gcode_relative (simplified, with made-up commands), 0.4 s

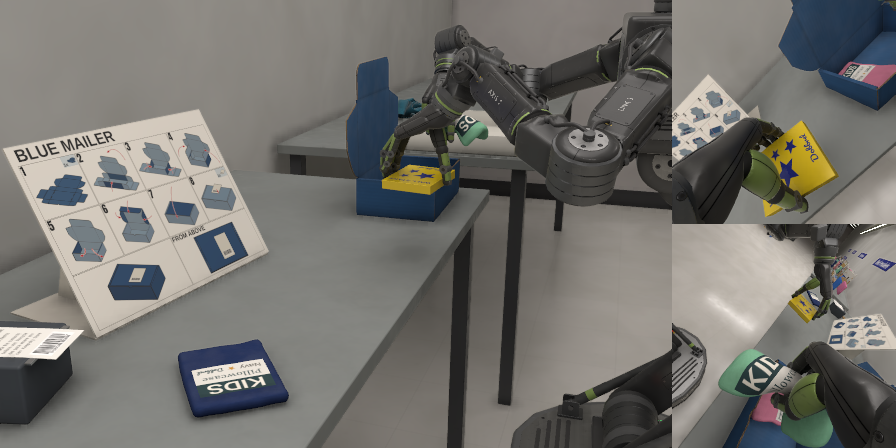R 437 -51 168, 0 0 -100, 0 100 0, 6, tips 15 28 125, 21 47 125, 4 50 125, -12 47 121, -27 49 110. L 434 256 153, 1 1 -100, -98 21 0, 91, tips 15 8 124, 21 -99 126, 4 -98 125, -12 -97 122, -28 -95 107. Base. Camera 152 1536 466, 31 -90 -30, -95 -32 -1

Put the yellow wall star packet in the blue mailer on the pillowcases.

T1 G91 G1 X0.2 Y-0.7 Z-0.1 A0.0 B0.0 C0.0 S2.4
T2 G91 G1 X0.1 Y-0.5 Z0.1 A0.0 B0.0 C0.0 S76.4
M100 (base) -25.1 -60.2 -1.5
